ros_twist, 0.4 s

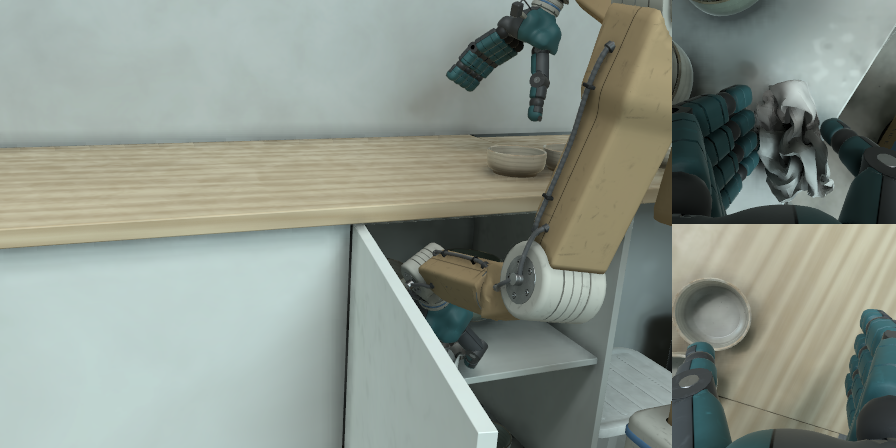R 698 36 1021, 9 42 -90, 86 43 28, 156, tips 0 -96 181, 43 93 184, 14 93 184, -14 93 184, -43 93 184. L 533 205 540, 43 -41 -80, -82 -56 -15, 75, tips 0 56 180, 43 -44 184, 14 -44 184, -14 -44 184, -43 -44 184. Camera -563 826 1164, 90 -31 -29, -32 -95 3

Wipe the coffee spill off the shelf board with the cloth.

right_twist: {linear: {x: -0.002, y: 0.000, z: 0.001}, angular: {x: 0.00, y: 0.00, z: 0.00}}
right_gripper: {position: 0.156}
right_thumb: {thumb_x: 0.000, thumb_y: 0.000, thumb_z: 0.000}
right_index: {index_x: 0.000, index_y: 0.000, index_z: 0.000}
right_middle: {middle_x: 0.000, middle_y: 0.000, middle_z: 0.000}
right_ring: {ring_x: 0.000, ring_y: 0.000, ring_z: 0.000}
right_little: {little_x: 0.000, little_y: 0.000, little_z: 0.000}
left_twist: {linear: {x: 0.014, y: -0.003, z: -0.005}, angular: {x: 0.01, y: 0.02, z: 0.01}}
left_gripper: {position: 0.060}
left_thumb: {thumb_x: 0.000, thumb_y: 0.000, thumb_z: 0.000}
left_index: {index_x: 0.000, index_y: 0.000, index_z: 0.000}
left_middle: {middle_x: 0.000, middle_y: 0.000, middle_z: 0.000}
left_ring: {ring_x: 0.000, ring_y: 0.000, ring_z: 0.000}
left_little: {little_x: 0.000, little_y: 0.000, little_z: 0.000}
